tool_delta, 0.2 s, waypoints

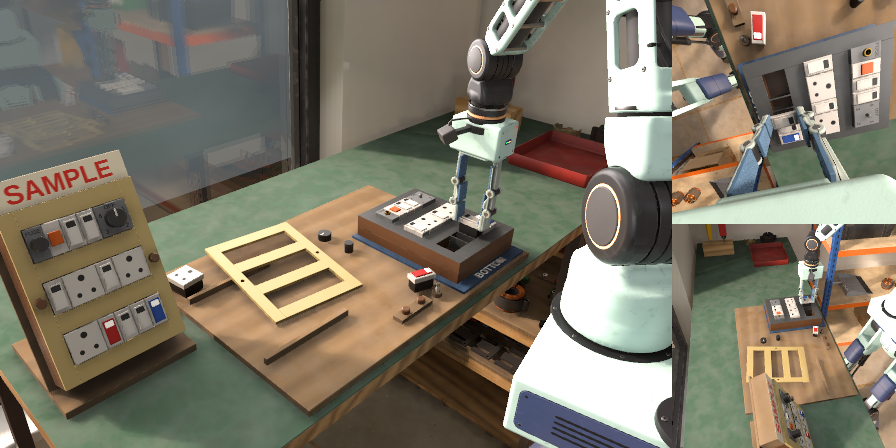R 257 505 956, 0 100 0, -71 0 70, 43. Base. Camera 611, 1 49 87, 100 -2 0

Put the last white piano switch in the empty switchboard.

R500500518500500500492 B500500500
